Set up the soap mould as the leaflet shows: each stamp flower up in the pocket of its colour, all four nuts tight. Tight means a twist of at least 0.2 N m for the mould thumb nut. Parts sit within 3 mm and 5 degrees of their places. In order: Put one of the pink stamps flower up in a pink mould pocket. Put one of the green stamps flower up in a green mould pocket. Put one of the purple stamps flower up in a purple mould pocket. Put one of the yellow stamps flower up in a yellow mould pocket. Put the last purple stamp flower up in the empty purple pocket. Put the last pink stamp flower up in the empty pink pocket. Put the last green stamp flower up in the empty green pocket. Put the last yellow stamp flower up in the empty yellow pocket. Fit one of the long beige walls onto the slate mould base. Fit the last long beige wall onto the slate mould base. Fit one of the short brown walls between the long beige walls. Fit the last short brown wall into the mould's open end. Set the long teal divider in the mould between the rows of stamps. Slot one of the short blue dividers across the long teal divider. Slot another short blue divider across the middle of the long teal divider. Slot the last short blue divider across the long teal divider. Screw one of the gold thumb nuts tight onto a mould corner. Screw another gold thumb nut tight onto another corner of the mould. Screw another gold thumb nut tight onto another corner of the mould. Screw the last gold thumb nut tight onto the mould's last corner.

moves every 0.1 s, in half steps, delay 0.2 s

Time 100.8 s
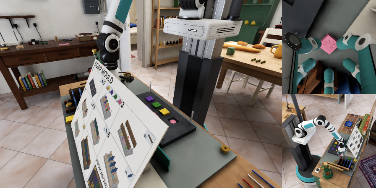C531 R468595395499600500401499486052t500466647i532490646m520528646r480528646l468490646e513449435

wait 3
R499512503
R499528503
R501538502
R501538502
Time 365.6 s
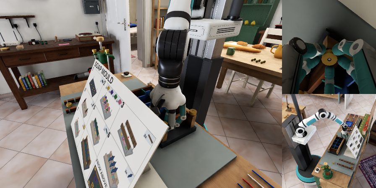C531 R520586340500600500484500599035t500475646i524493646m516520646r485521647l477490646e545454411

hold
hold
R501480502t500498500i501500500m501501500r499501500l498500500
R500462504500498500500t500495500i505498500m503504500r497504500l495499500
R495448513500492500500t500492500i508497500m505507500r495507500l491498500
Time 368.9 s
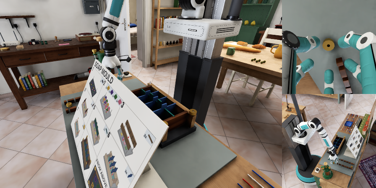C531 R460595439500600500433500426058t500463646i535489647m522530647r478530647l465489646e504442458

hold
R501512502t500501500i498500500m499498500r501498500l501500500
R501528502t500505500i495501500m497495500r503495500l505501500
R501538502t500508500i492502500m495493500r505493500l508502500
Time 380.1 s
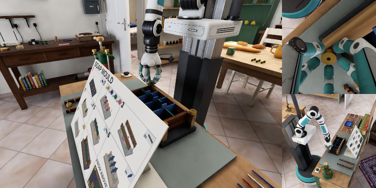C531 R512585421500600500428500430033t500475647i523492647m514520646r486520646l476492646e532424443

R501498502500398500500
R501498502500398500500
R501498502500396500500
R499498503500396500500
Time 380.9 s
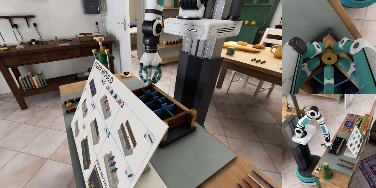C531 R512585421500600500562500421033t500475647i523492647m514520646r486520646l476492646e532425443

R502498504498398501500
R502498504500396500500
R501498502500396500500
R501498502500398500500
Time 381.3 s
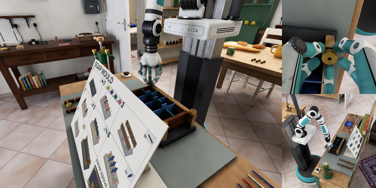C531 R513585421500600500600500497033t500475647i523492647m514520646r486520646l476492646e532425443

R499498503500418500500
R499498503498458501500
hold
R502498504
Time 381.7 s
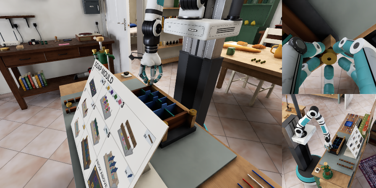C531 R512585421500600500586500551033t500475647i523492647m514520646r486520646l476492646e532424443

R502498504500500500500
hold
hold
R501500502500502500500t500503500i497501500m499498500r501498500l503501500
R501500502500506500500t500505500i495502500m498496500r503497500l504501500
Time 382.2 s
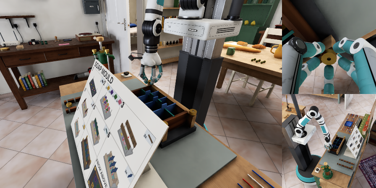C531 R512585421500600500585500552033t500475647i523492647m514520646r486520646l476492646e532424443

R501500502500512500500t500505500l505501500
R501500502500524500500t500505500i495502500m497496500r503497500l505501500
R501500502500556500500t500505500i495501500m497496500r502496500l505502500
R502500504500588500500t500500499i498500500m499500500r502496500l505502500
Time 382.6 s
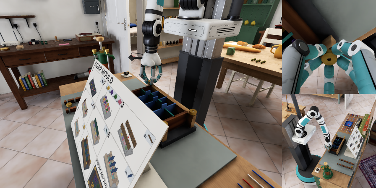C531 R512585421500600500590500543025t500480647i519494647m513517647r488517646l481494647e532425443

R502500504500602500500t500503499i496501498m497497498r501497499l503501499
R502500504500604500500t500508495i489504493m493491494r505492494l509503494
R502500504500604500500t500513494i483506490m489486491r509487491l515505490
R501500502500604500500t500514492i482507489m489485490r510486490l517506489
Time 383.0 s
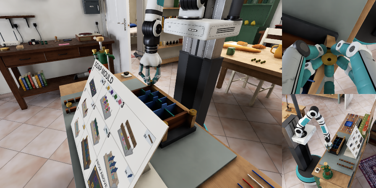C531 R512585421500600500596500473023t500481647i518494647m512516647r489516647l483494647e532425443

R503498501500604500500t500513493l516505490
R503498501500604500500
R501498502500604500500m491485490r509486491
R501498502500602500500
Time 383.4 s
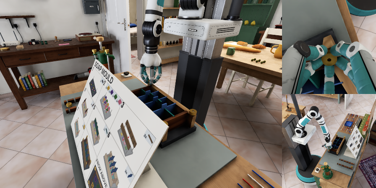C531 R512585421500600500540500408021t500482646i517494646m511516646r490515646l484494646e532425443

R503498501498602501500
R501498502498604501500
R501498502500604500500
R501498502500604500500
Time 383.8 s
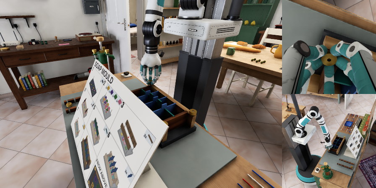C531 R513585421500600500464500407021t500482646i517494646m511515646r490515646l484494646e532425443

R501498502498604501500
R501498502498604501500
R501498502499604498500
R501498502499604498500
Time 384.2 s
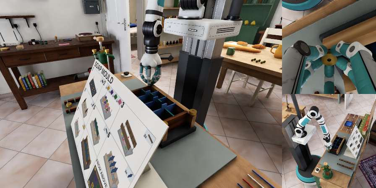C531 R513585421500600500408500460021t500482646i517494646m511515646r490515646l483494646e532425443

R501498502500604500500m492485491r508486491
R501498502500602500500
R501498502500602500500
R501498502500604500500
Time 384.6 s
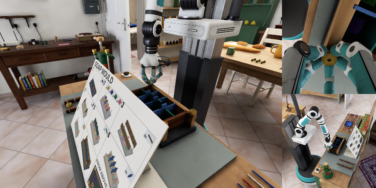C531 R513585421500600500404500527021t500482646i517494646m511515646r490515646l484494646e532425443

R501498502500604500500
R501498502500604500500
R501498502500604500500t500513493i483507490m493484491l515505491
R501498502501604502500
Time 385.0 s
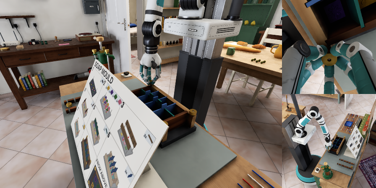C531 R513586421501600500451500587021t500482646i517494646m511515646r490515646l484494646e532425443

R501498502501604502500
R501498502500604500500
R501498502500584500500
R501498502500542500500
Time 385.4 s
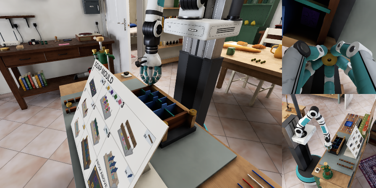C531 R513586421500600500527500596021t500482646i517494646m512515646r490515646l484494646e532425443

hold
hold
R502496504t500511494i486506492m493487492r506488493l512504493
R502496504498494501500t500504498i495502497m497495497r503495497l505502497
R501494502500484500500t500499500i501500500m500501500r500501500l499500500
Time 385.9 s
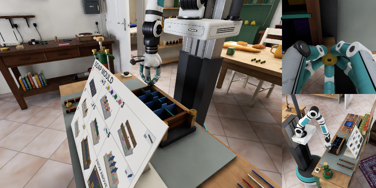C531 R513585421500600500545500589021t500482646i517494646m512515646r490515646l484494646e532425443

R501494502500468500500r500501500
R501494502500438500500t500499500m501500500r500501500l499500500
R500496504500412500500i500499500r500501500
R499498503500400500500t500497499i501499499m502501499r499502499l498500499
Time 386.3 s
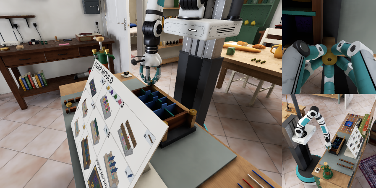C531 R513585421500600500519500598025t500480647i520494647m512517647r489516646l482493646e532425443

R501498502500398500500t500496499i503498499m502503499r497504499l496499499
R501498502500396500500t500496500m502503500
R502498504500396500500i503499500r498502500
R502500504499398498500r499500501l498500501
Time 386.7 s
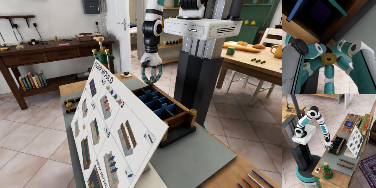C531 R513585421500600500445500584031t500477646i522493646m514519646r487519645l479492645e532424443

R501500502500398500500r500500501
R499498503500398500500i501500500r500500501
R501498502500396500500
R501498502500396500500
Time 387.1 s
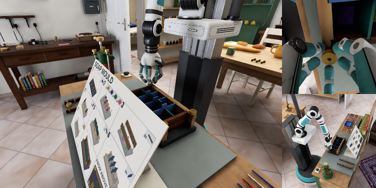C531 R513585421500600500405500530033t500476646i523493646m515519646r486520646l477492646e532425443

R502498504500398500500
R501498502500398500500
R501498502500398500500
R501498502500398500500m500501500
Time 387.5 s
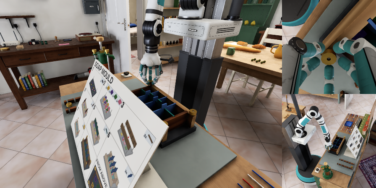C531 R513585421500600500411500455033t500476647i524493646m515519646r486520647l477492646e532424443

R500498504500396500500
R499498503500396500500
R501498502500398500500
R501500502500398500500
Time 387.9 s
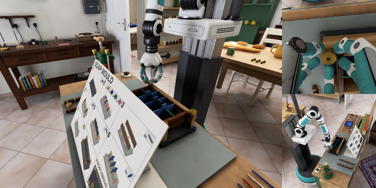C531 R513585421500600500469500405034t500475647i524493646m515520646r486520647l477492646e532424443

R502500504500396500500
R501498502500396500500
R501498502500398500500
R501498502498398501500
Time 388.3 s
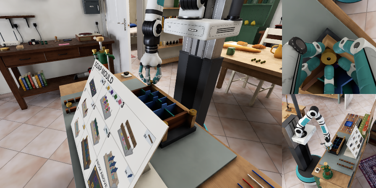C531 R513585421500600500554500416034t500475647i524493646m515520646r486520647l477492646e532425443

R501498502498398501500
R500498504500398500500
R500498504500396500500
R501498502500396500500
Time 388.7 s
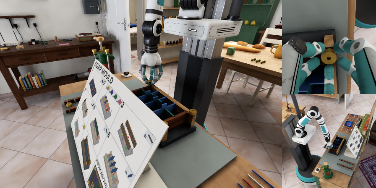C531 R513585421500600500595500468034t500475647i524493646m515520646r486520647l477492646e532424443

R501498502500398500500
R501498502500418500500
R501498502498458501500
hold
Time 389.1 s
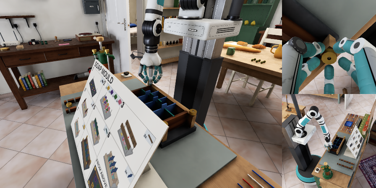C531 R513585421500600500588500548034t500475647i524493646m515520646r486520647l477492646e532425443

hold
R500500504500502500500t500501500i499500500m499499500r501499500l501500500
R500502504500506500500t500505500i496501500m497496500r503496500l504501500
R501502502500512500500i493502500
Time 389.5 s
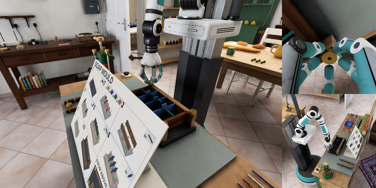C531 R513585421500600500586500552034t500476647i524493646m515520646r486520647l477492646e532424443

R501502502500524500500t500505500i496501500m497496500r503496500l504502500
R501500502500556500500t500505500i495501500m497496500r503496500l504502500
R501498502500588500500t500500499i500501500m500499500r503496500l504502500
R501498502500602500500t500502499i498501499m498498499r501497499l502500499
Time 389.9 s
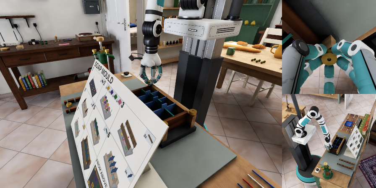C531 R513586421500600500595500530024t500480647i519493647m512517647r489516647l481494647e532425443

R501498502500604500500t500507496i491503495m494492495r504492495l507502496
R501498502500604500500t500513494i485506491m490487491r508487491l513504492
R501498502500602500500t500514492i482507489m489485489r510484489l516505490
R501498502500602500500t500514493m490486490r509485490
